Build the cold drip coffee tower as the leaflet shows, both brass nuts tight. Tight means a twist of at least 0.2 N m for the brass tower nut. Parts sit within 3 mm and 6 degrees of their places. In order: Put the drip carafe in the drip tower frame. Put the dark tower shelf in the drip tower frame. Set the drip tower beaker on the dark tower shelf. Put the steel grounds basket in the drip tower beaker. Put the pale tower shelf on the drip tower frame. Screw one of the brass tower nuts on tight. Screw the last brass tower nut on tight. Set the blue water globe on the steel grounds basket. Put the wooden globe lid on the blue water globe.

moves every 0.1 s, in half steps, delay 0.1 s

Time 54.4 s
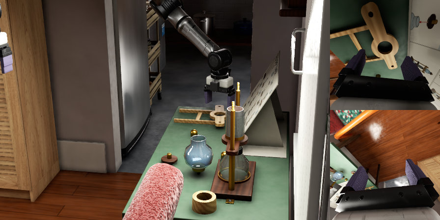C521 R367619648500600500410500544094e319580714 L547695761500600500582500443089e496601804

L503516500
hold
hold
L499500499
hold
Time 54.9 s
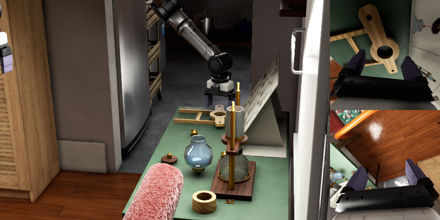C521 R367619648500600500410500544094e319580714 L548698762500600500582500443089e496603802

hold
hold
L501508501
L501518501501498499500
L500532500
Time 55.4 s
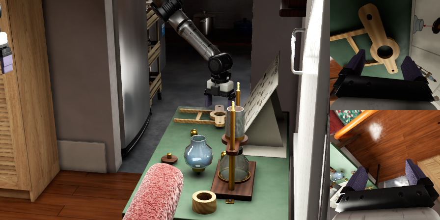C521 R367619648500600500410500544094e319580714 L548699762500600500582500443089e496604802

L499542501
L499538501
L500526500
L501512499499500499500
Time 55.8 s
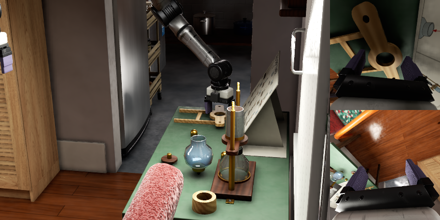C521 R367619648500600500410500544094e319580714 L548706762500600501583500444089e497607798

hold
hold
L499500501500500500477
L500500500
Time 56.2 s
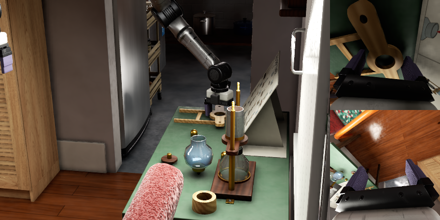C521 R367619648500600500410500544094e319580714 L548708762501600500583499444089e497608797

hold
hold
hold
hold
